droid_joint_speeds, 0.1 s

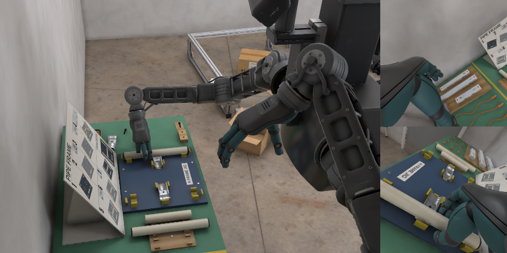R joints 19 46 -12 75 83 -97 -89, 463 -412 795, -8 -1 -100, -2 100 -1, 35, tips 15 21 124, 24 72 125, 6 72 125, -10 40 66. L joints 120 71 -56 135 108 -110 66, 293 246 1296, 0 0 -100, -100 0 0, 96, tips 15 12 123, 21 -106 124, 4 -106 125, -13 -107 122. Torso joints 338. Base. Camera 544 908 1848, -15 -80 -58, -99 17 2

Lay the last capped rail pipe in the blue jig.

[-0.12, -0.06, 0.01, 0.54, 0.00, 0.04, 0.48, 0.63, 0.000, 0.000, 0.000, 0.000, 0.000, 0.000, 0.000, 0.000, 0.000, 0.000, 0.000, 0.000, 0.00, 0.01, 0.00, 0.00, 0.00, -0.01, -0.02, 0.00, 0.000, 0.000, 0.000, 0.000, 0.000, 0.000, 0.000, 0.000, 0.000, 0.000, 0.000, 0.000, 0.000, 0.000, 0.000, 0.00]
